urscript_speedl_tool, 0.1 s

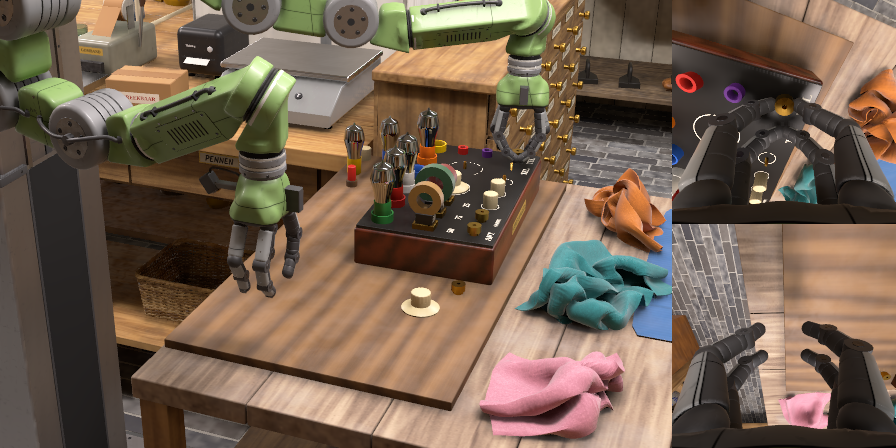R -95 670 1255, 0 100 0, 37 0 93, 40, tips 18 -28 146, 18 28 146, -18 28 146, -18 -28 146. L 330 717 1812, -1 100 -7, 99 0 -11, 15, tips 19 16 146, 18 -16 146, -18 -6 145, -18 4 145. Base. Camera 821, 0 43 90, 100 0 0

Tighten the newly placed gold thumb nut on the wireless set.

speedl(in_tool([0.000, 0.000, 0.000, 0.00, 0.00, 0.00]), a=5) # right
rq_move(174) # right
set_thumb([0.000, 0.000, 0.000]) # right
set_index([0.000, 0.000, 0.000]) # right
set_middle([0.000, 0.000, 0.000]) # right
set_ring([0.000, 0.000, 0.000]) # right
speedl(in_tool([0.001, -0.015, 0.004, 0.07, 0.00, 0.96]), a=5) # left
rq_move(254) # left
set_thumb([0.000, 0.000, 0.000]) # left
set_index([0.000, 0.000, 0.000]) # left
set_middle([0.000, 0.000, 0.000]) # left
set_ring([0.000, 0.000, 0.000]) # left
set_base([0.000, 0.000, 0.00])
